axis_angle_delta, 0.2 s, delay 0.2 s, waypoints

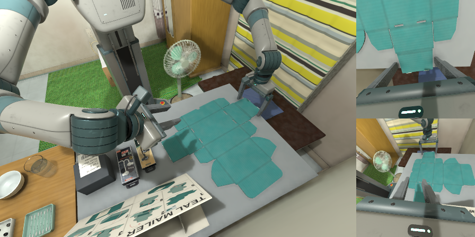R 637 -94 266, -25 73 -64, 94 2 -34, 44. L 661 353 21, 0 0 -100, -100 10 0, 128. Base. Camera 916 -241 661, -51 31 -80, 58 81 -6

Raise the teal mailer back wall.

right position: 0.0 0.0 0.0; rotation: 0.22 -0.48 0.85 0.1
left position: 0.1 0.1 -1.1; rotation: 0.38 -0.91 0.18 0.2
base: -0.1 0.0 0.0
